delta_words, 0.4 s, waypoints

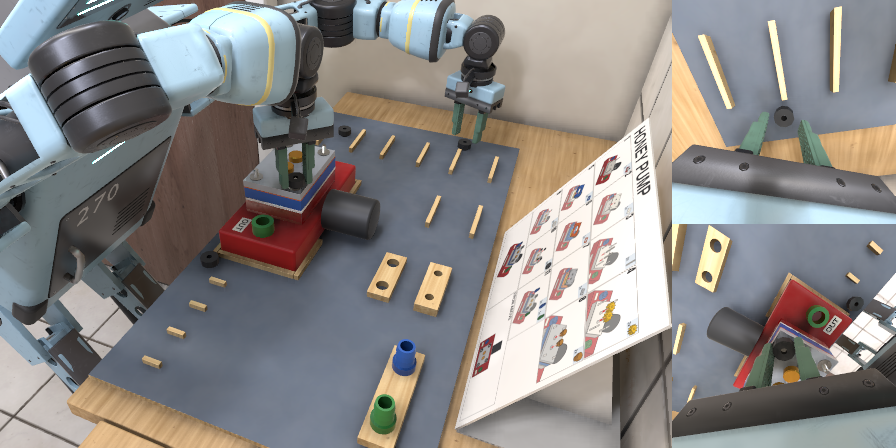R -58 484 730, 0 100 0, -93 0 -37, 29. L 292 578 1052, 0 100 0, -71 0 70, 42. Base. Camera 626, 1 62 78, 100 -1 0

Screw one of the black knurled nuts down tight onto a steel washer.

R away 1 cw 29 close 8 L right 0 B500500500
